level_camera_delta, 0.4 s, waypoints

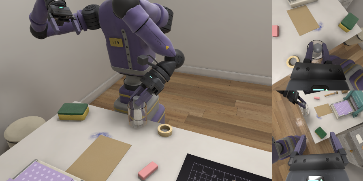R -245 174 753, 40 64 -66, -70 -25 -67, 68. L -20 365 588, -72 58 -39, -48 0 88, 24. Camera 459, -3 49 87, 100 6 0

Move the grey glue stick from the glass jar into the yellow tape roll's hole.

R500500500 L501444499499499501476
